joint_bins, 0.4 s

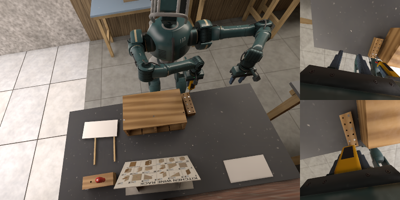R joints 105 -5 -97 102 -78 79 105, 290 110 216, 1 0 -100, 1 -100 0, 42. L joints 127 71 -109 114 -73 100 42, 380 334 317, 0 0 -100, 0 -100 0, 44. Torso joints 429. Base. Camera 862 -168 1105, -49 -2 -87, 11 99 -8

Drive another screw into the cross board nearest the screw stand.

125 128 124 126 124 125 126 75 128 128 128 128 128 128 128 101 128 128 128 128
